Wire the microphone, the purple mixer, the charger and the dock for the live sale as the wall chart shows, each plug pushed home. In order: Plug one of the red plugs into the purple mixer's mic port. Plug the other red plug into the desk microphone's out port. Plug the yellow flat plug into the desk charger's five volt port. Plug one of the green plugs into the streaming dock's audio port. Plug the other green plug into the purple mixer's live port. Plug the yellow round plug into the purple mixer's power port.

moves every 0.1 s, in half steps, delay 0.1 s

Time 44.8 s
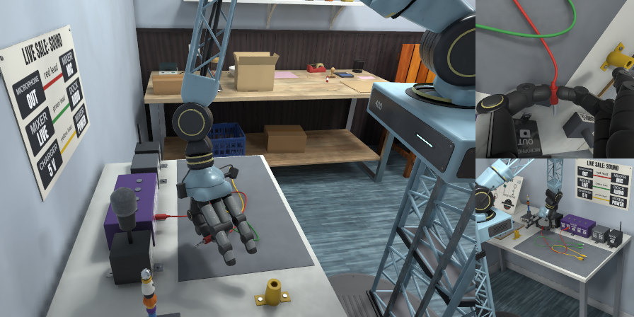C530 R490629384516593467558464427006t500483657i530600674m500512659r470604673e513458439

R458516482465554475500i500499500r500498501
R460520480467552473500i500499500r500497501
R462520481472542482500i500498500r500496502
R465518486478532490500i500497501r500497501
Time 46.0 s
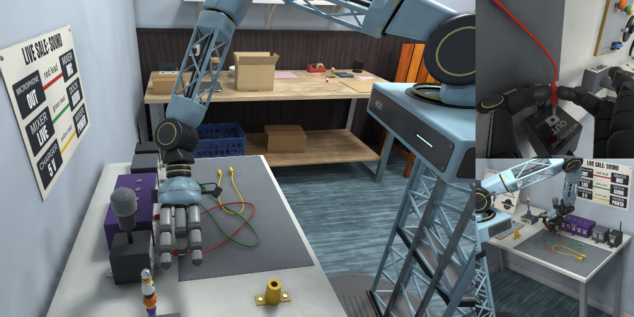C530 R474634377511575435513434426006t500483657i530595676m500512659r470595676e512487472

R493498497502510492500
R491498496502512492500
R489498497e495492484
R489500497e494498487
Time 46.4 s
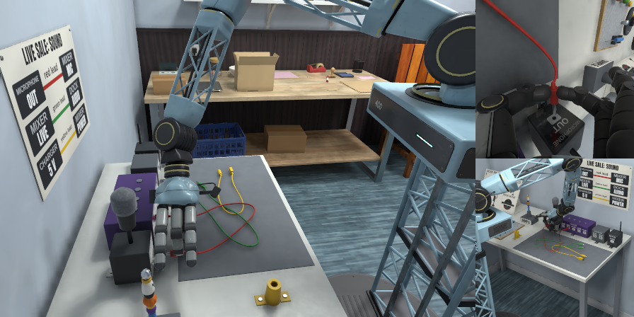C530 R473634377510576435505435424006t500483657i530595676m500512659r470595676e511486470

R489500497
R489500497
R488498500
R487500499
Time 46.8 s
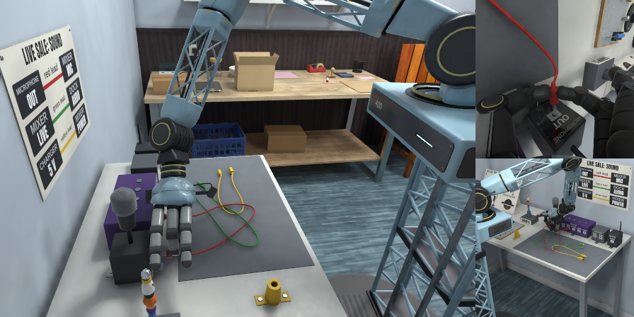C530 R470634376510576435505435424006t500483657i530595676m500512659r470595676e510486468

R487500499
R489500497
R489498497
R489500497
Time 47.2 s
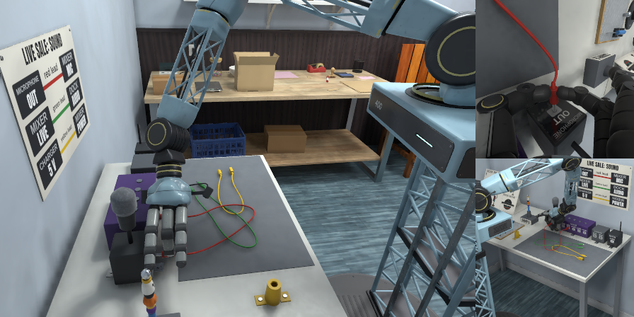C530 R468634376510576435505435424006t500483657i530595676m500512659r470595676e509487467

R487500499
R485500498
R482498497
R486500497
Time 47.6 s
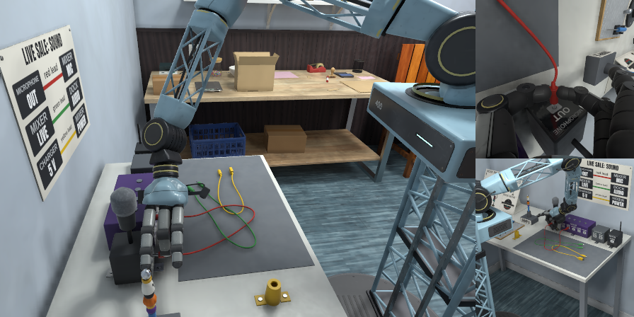C530 R466634376510576435505435424006t500483657i530595676m500512659r470595676e509487466

R485498498
R480498498
R477498498
R475500497
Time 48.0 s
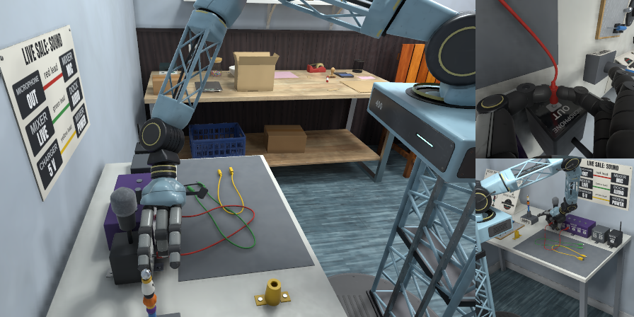C530 R465634375510576435505435425006t500483657i530595676m500512659r470595676e509488466

R474500495500500500500
R479500497
hold
hold
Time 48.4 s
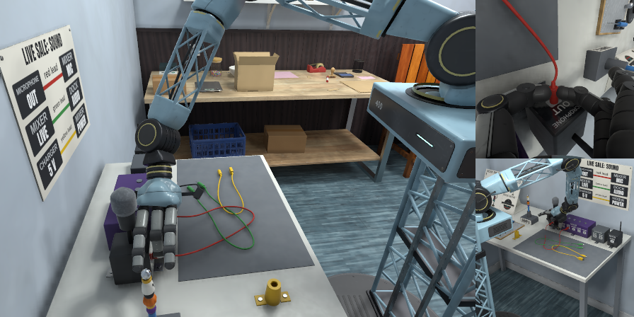C530 R463634375510575435505434425006t500483657i530595676m500512659r470595676e508488465

R494498499
R501498502t500513492m500478486r500499500
R503498501t500505498m500492496r500499500
Rt500499500m500499500r500501500
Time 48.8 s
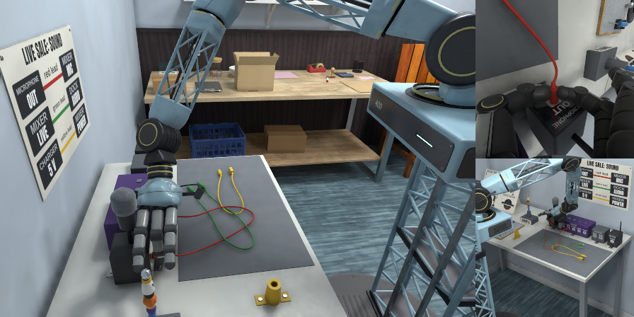C530 R463634375510576435505435425006t500483657i530595676m500512659r470594676e508488465

Rm500500499r500501500
Rt500499499m500500499
Rm500500499
Rt500498499m500502499
Rt500494500i500510495m500507500r500507497
Rt500494501i500517491m500509501r500515491
Ri500517490m500506501r500517490
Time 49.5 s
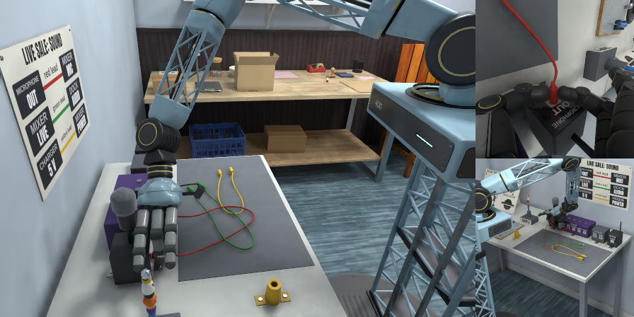C530 R463634375510575435505435425017t500478657i530599674m500517659r470599675e508488465

Rt500499501i500516489m500502501r500527480
Rt500501500i500514489r500523482
Rt500502500i500511492r500519483
Ri500507494r500512488
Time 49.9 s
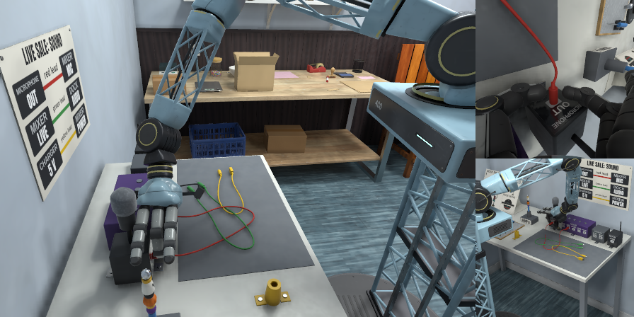C530 R463634375510576435505435425023t500475657i530617663m500521660r470623658e508488465

hold
Rr500506494
R504492510i500505496r500501499
R512480523i500505496r500500501
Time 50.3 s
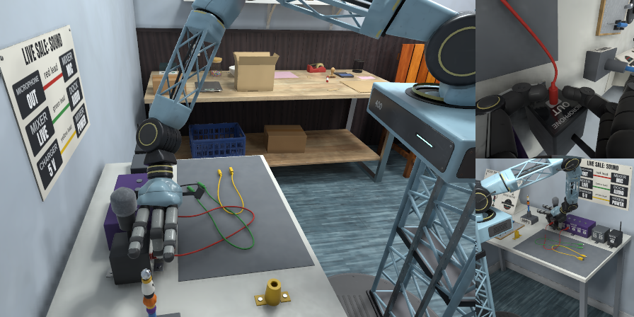C530 R463634375510576435505435425021t500477657i530619662m500521660r470632649e508488465

R518472540500506504500t500503501m500496500r500495505e528462530
R524474553502516515500t500502499i500502498m500496498r500492508e546462563
R529480562504524521500t500507497i500498502m500489494r500493507e564472595
R534486573504530521500t500502500i500501499m500499500r500497504e573488610
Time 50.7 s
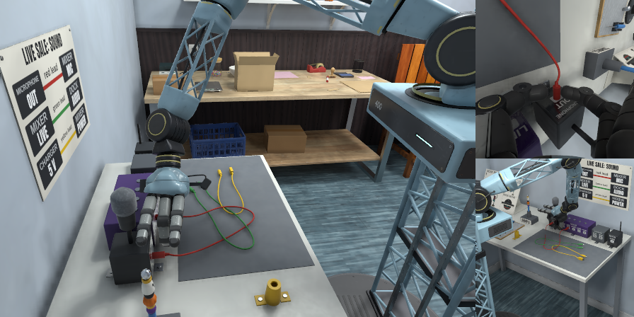C530 R466630382504576436504435424018t500478658i530624658m500519660r470628653e514482472

R535492579506534517500t500502499i500499501m500496499r500497503e579500611
R535496582507536515500t500506498i500496503m500491497r500494506
R539498589509540511500t500499501i500502498m500503502r500499500
R542500597510544508500r500502498
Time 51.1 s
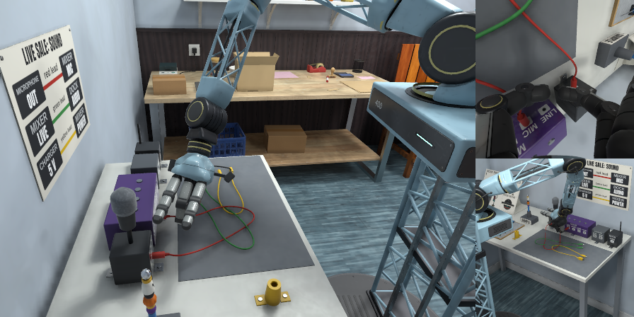C530 R473628400477578442493439421004t500483656i530620661m500510656r470621660e534482499

R544500605510548505500t500497502i500505496e595510587
R547500612510552501500i500505496e592502572
R545498618510554494500i500503497m500501500e582486552
R548498619510556489500i500501499e571472534
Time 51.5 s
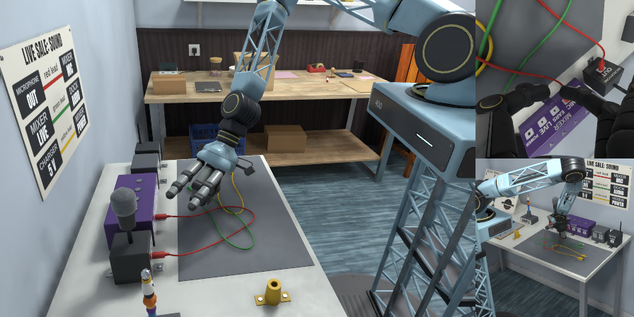C530 R482627422458581460467445424014t500481658i530624658m500518660r470624657e553482515

R545498618509556485500i500501499e553454514
R544500619509554480500i500503498e537440496
R542500620507554474500e520428476
R543504622505554471500i500501499e502420458
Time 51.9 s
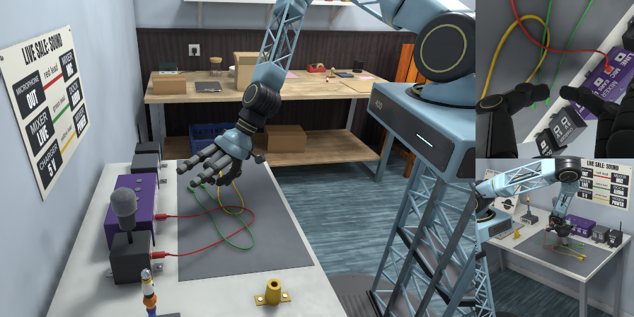C530 R491627447456588481434454440014t500480658i530624658m500518660r470624657e563472516

R540512617504554469500e477422441
R536524607500550467500e449432426
R526528583500540469500e430448419
R512520554499526475500e426456416
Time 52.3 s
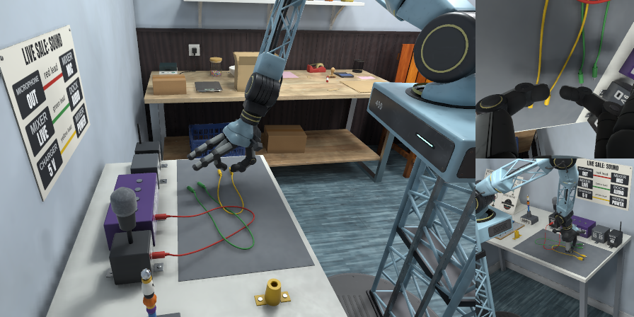C530 R500631470472596495409472469014t500480658i530625657m500518660r470624657e557460505

R506516532496516479500e418466407
R499508517498510485500e431474420
Re459484450
Re481494477
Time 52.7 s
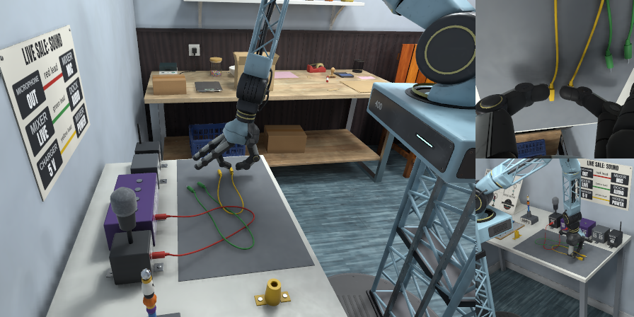C530 R502634476483598496404482479014t500480658i530624657m500518660r470624657e547456494

R498500501
hold
R497504499
R499516503498496501500
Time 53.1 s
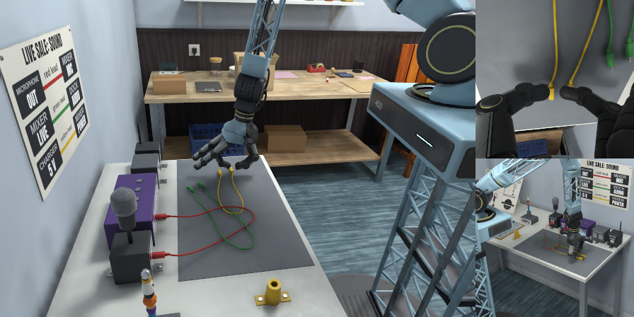C530 R501634477484599497404483479014t500480658i530624657m500518660r470624657e545455491

R500530504499492503500
R500534504
R501530502
R500522500
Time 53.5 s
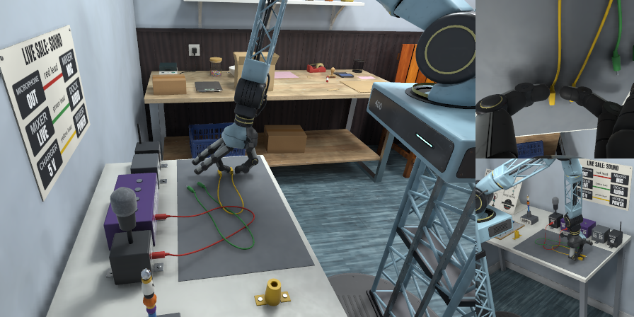C530 R501639477483598496405482476014t500480658i530624657m500518660r470624657e546461498

R500516500
hold
R498504501500498500500
hold
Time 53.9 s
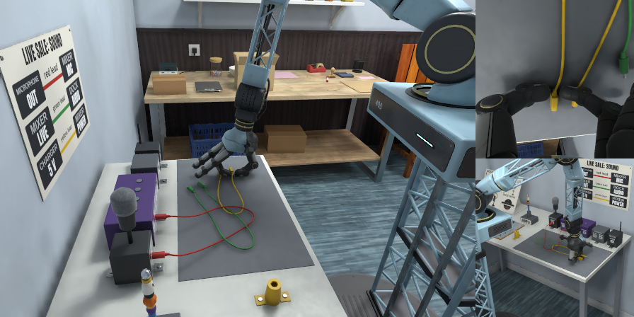C530 R502641477483598496405482476013t500481657i530624657m500518660r470624657e546464500

R498504501t500498502
hold
R494502528t500502501m500496500
R487498567t500504501m500495500
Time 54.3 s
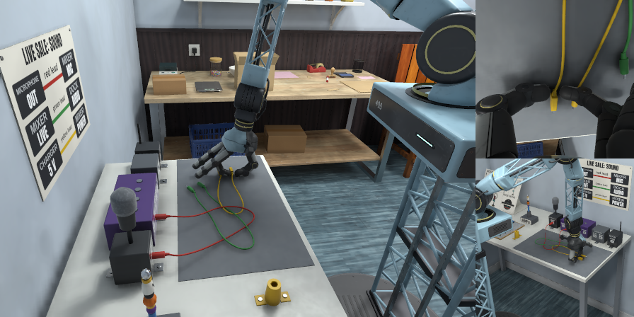C530 R502642477483599496405483475013t500481657i530624657m500518660r470624657e545463498

R486496575
R490494544t500503501m500495500
Rt500500499i500499501m500498498r500499501
Rt500501498i500496503m500495497r500495504
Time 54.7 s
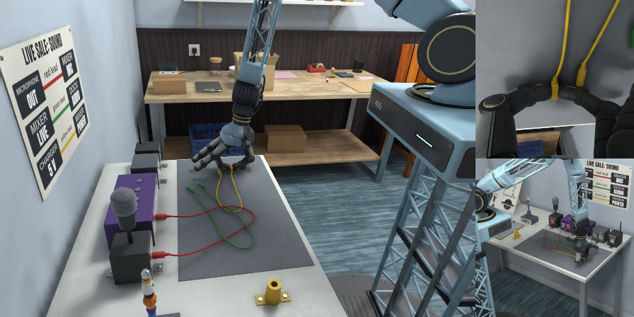C530 R499641488483598495405482475007t500484658i530624657m500514661r470624657e540460492

Rt500503497i500493506m500493495r500493506
Ri500493506r500492506
Rt500504498i500492506m500493497r500492506
R500500500i500492506r500492506
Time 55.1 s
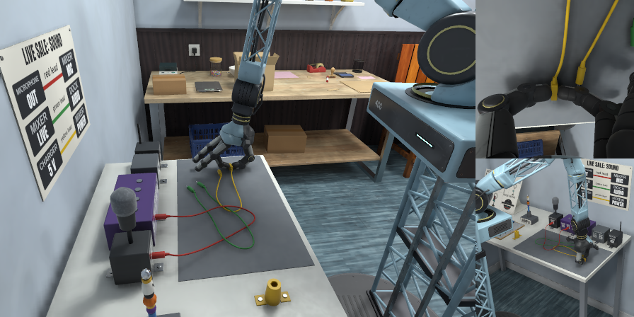C530 R499641488483598496405482475006t500484657i530619662m500513659r470618662e540460492

Ri500492506r500492505
Rt500503499i500496503m500496498r500496503
Rt500501499i500502499m500499499r500502498
Rt500499500i500505496m500501500r500506496
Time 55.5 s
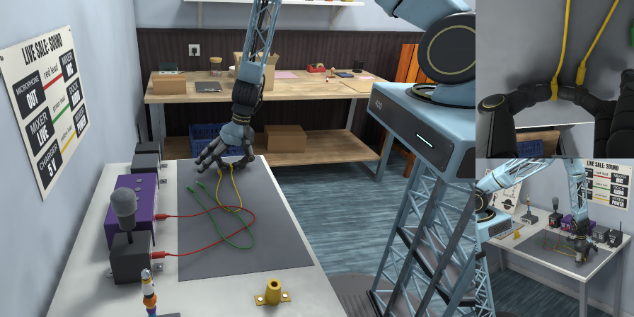C530 R499641488483598496405482475006t500484657i530610669m500513660r470610668e540460492

hold
Rt500499500i500502498m500501500
Rt500498500
Rt500497499m500502499
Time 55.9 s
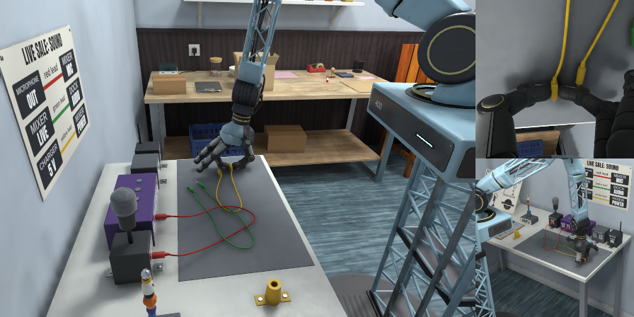C530 R499641488483598496405482475009t500483657i530615665m500515660r470615665e540460492

Rt500497500m500502499
Rt500498500i500502499m500502500r500502499
Ri500506496m500502501r500506496
R501500497t500500501i500507494r500507495
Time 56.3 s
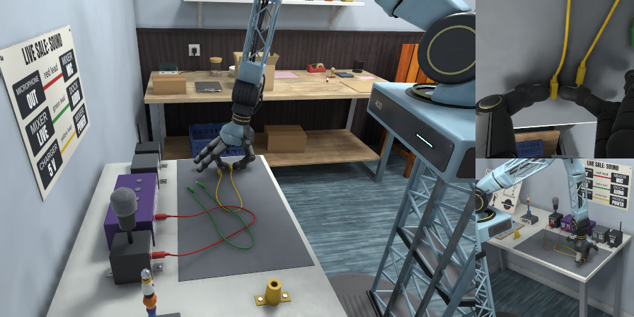C530 R499641488483598496405482475013t500480657i530617664m500516659r470617664e540460492

R503500489i500506495r500506495
R506500482t500500501i500505496m500501500r500504496
R508500476
R506500475i500504497r500503497
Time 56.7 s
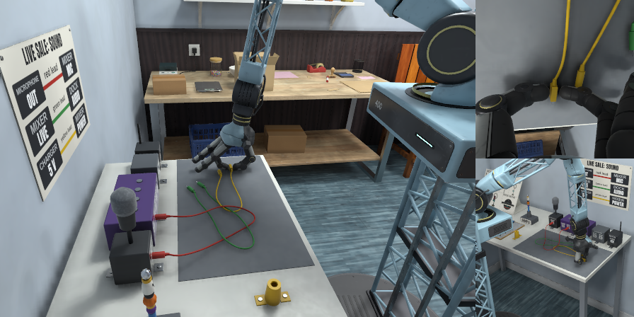C530 R500641486483598496405482475014t500480658i530622660m500518660r470622659e542461494

R504500483r500505496
hold
Rr500503497
Rt500502500m500498500
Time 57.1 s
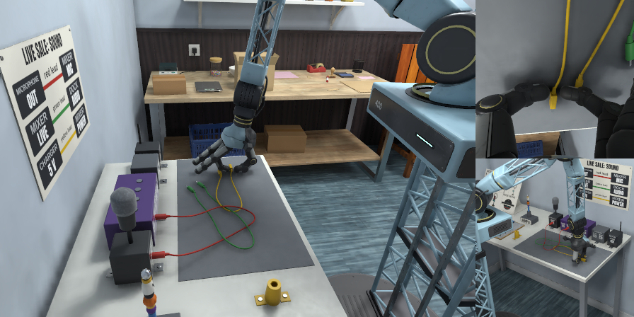C530 R501641483483598496405482475015t500480658i530624657m500518660r470624657e544461496

Rt500505500m500495500
hold
Rt500504500m500495500
Rt500504500m500495500
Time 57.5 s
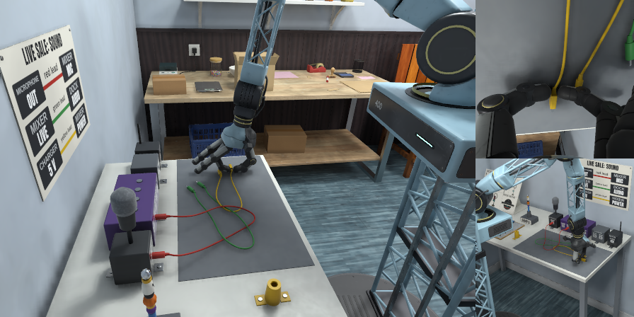C530 R501641483483598496405482475007t500484658i530625657m500514660r470625657e544461496

Rm500495500
Rt500499499m500499499
Rt500502498i500497502m500495497r500497503
Rt500504497i500493506m500492496r500493506
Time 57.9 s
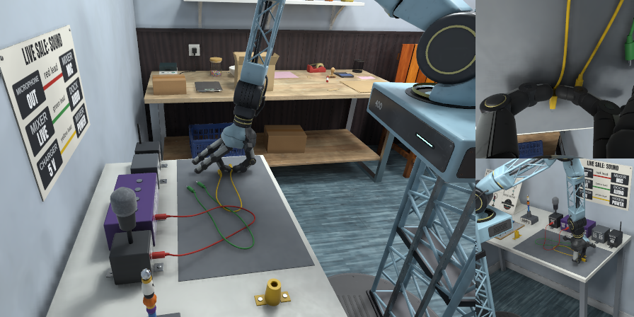C530 R501641483483598496405482475003t500485658i530625657m500511661r470625657e544461496

Rt500505498i500493506
Ri500492506r500492506
Ri500492506r500492506
Ri500492506r500492506
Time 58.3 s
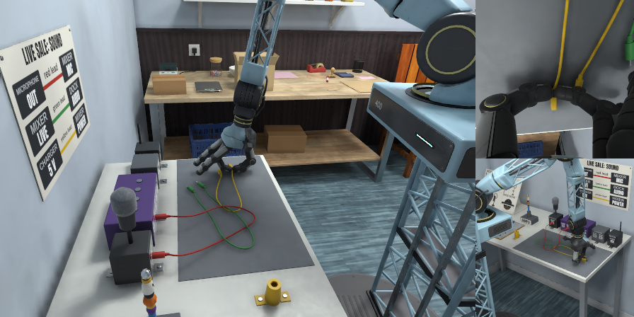C530 R501641483483598496405482475000t500486657i530617663m500509659r470618663e544461496

Rt500504498i500492505m500494497r500492505
Ri500492505r500492505
Ri500492505r500492505
Ri500492505r500492505
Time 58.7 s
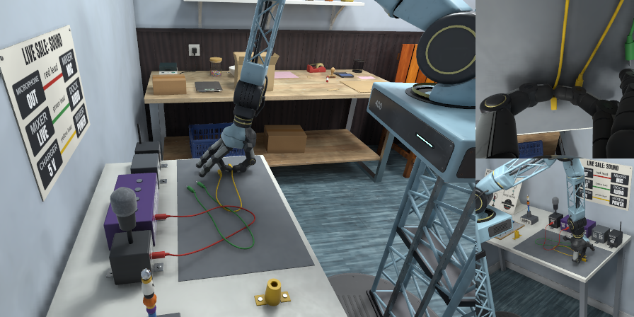C530 R501641483483598496405482475000t500486657i530607670m500509659r470608669e544461496

Ri500492504r500492504
hold
Rt500503499m500496498
R503500501i500501499r500501499
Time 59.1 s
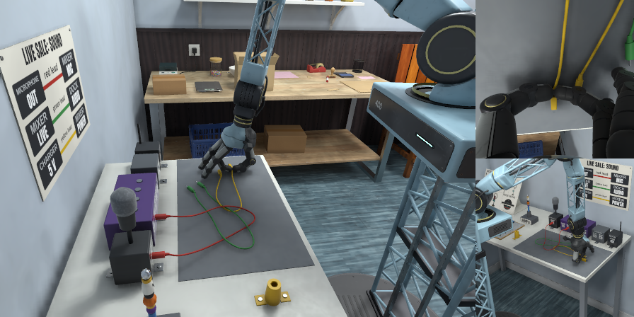C530 R501641483483598496405482475000t500486657i530598675m500509659r470598675e544461496

R503500501499500503500t500502499i500503498m500497498r500503499
R506500501i500506497m500497499r500506497
R507500503499500503500i500508496m500498499r500507496
R507500500t500501500i500509495r500508495
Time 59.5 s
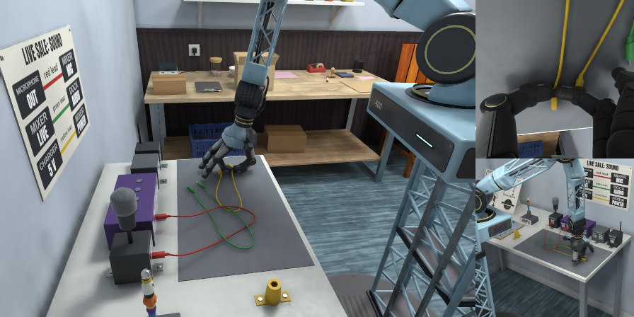C530 R501641483482598495405481475000t500486657i530600673m500509659r470601673e547462499

R507500500i500509495r500508495
R511500503i500508495m500499500r500508495e514504515
R511502503i500507496r500507495e514504515
R511502503i500506496r500506496e512504511
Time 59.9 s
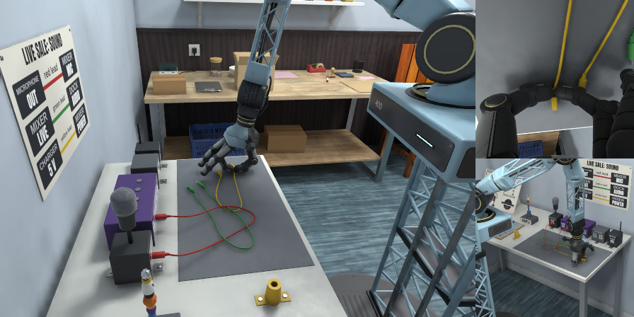C530 R503641484481598495405481475000t500486658i530611668m500509660r470610668e550463502

R509502504i500504497r500505497e510502508
R509500504i500503497r500504497e504502502
R508500502499500498500e499498498
R506500501i500503498r500502498e499498498
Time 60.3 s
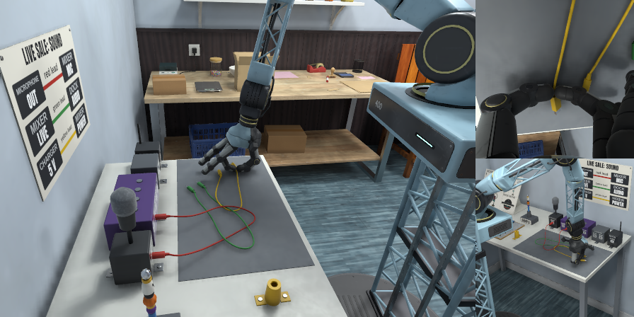C530 R505641484481598495405481475000t500487658i530617663m500510660r470617663e552463504

R506502501e501500502
R507502503i500501499e504502502
Rr500501499e503500501
Ri500501499
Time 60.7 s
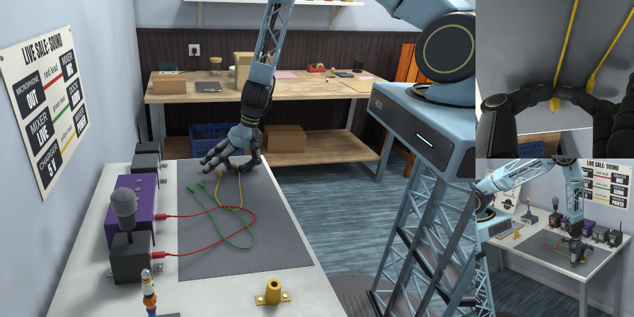C530 R506641484482598495405481475000t500487658i530620662m500509660r470619662e552463504

Ri500501499
Rr500501500
Rt500502499m500496498
R499498498t500507496i500497503m500488493r500497503
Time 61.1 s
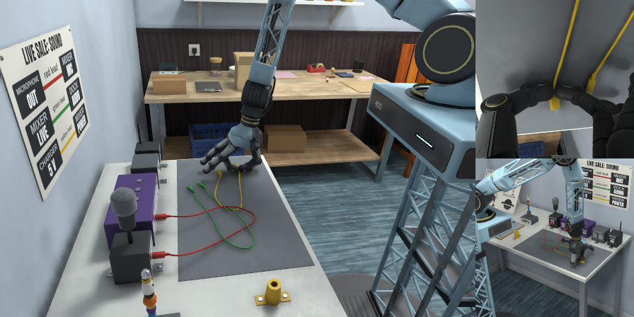C530 R506641485482598495405481475000t500487658i530620661m500509660r470621660e552463504

R499492498t500508496i500494505m500487493r500497502
R498476501t500508496i500492506m500487492r500497502
R492460503501496502500t500509495i500495504m500486491r500496503
R473454510503482508500i500493505r500492506
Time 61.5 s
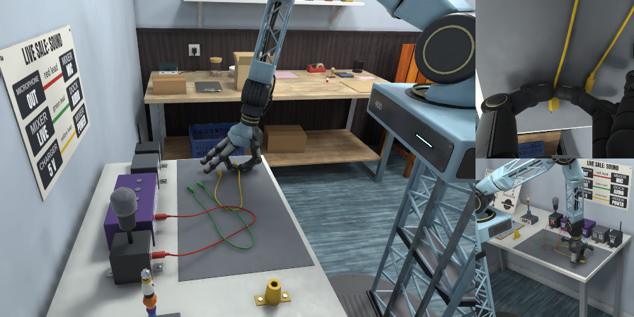C530 R506638485482598495405481475000t500487658i530614666m500509660r470617663e551458500

R456456516502466515500i500492505
R436462526501452521500t500510494i500494504m500484490r500492505
R420464531503444524500i500495503m500483489r500493504
R412474533503442524500t500511494i500496502m500482489
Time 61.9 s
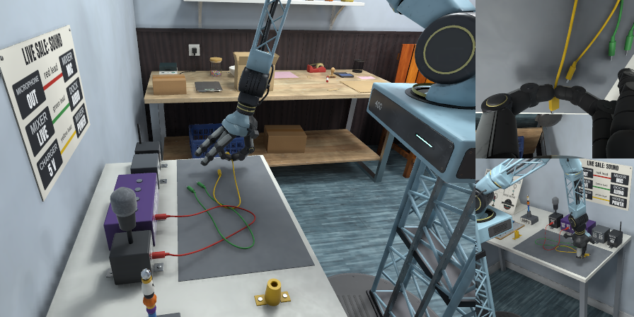C530 R495630488473596490417472452000t500488657i530607671m500509660r470608670e554454499

R411484535503442520500t500511493i500498501m500481488r500495503e483520503
R410496537500442514500t500512493i500499500m500481487r500496502e453528485
R406502530498440508500i500499500m500480486
R412504522495442503500t500513492i500499500m500479486r500499500
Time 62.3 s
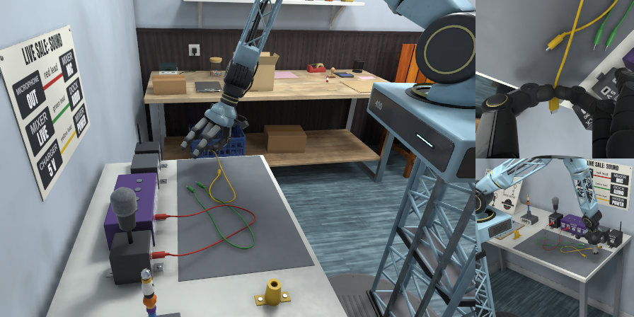C530 R477627495468592478448464423000t500488658i530604672m500509660r470602673e545460496

R424502503494442499500r500501499
R447504467491442494500m500478485
R465508432489442490500t500514491m500477484
R475518414487444487500
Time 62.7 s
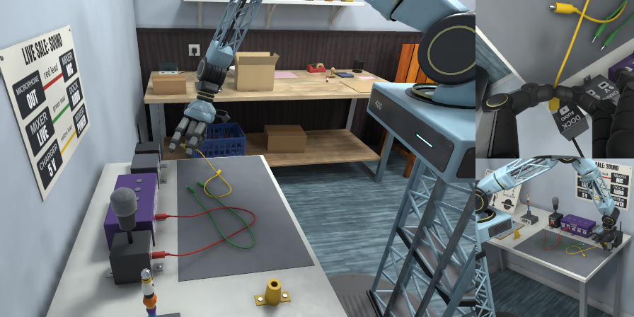C530 R463628492482591462483460410000t500488658i530603672m500509660r470602672e532469490

R479524417485448483500t500515490i500499501m500476483r500499501e428562453
R476528432486458481500e430572456
R475522452488470481500t500516490i500498501m500475482r500498501
R471514473t500516489i500497501m500474481r500497501
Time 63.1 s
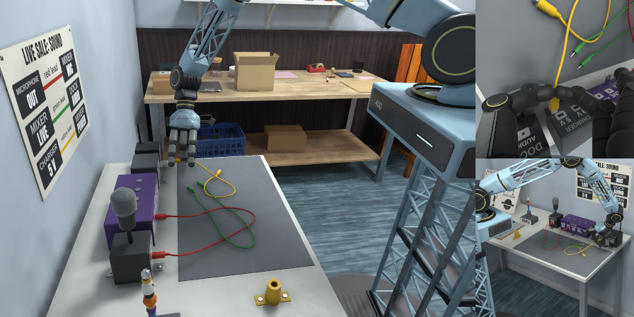C530 R459632477507587452508451413000t500488658i530602673m500509660r470602673e519482482

R469508489498496497500t500515490i500496502m500476483r500495502
R478504495t500512493i500493503m500480488r500492504
Rt500509495i500493503m500484491
Ri500495502r500496502
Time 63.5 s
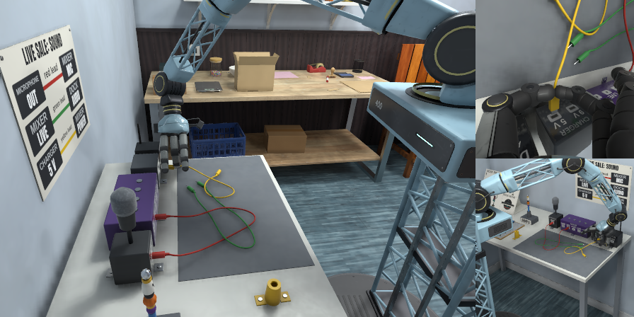C530 R454634474513586451510449414000t500488658i530596675m500508661r470596676e516487480

Ri500499501m500484490
R500498500500500500500
R497498502501494497500
R493496504505488492500
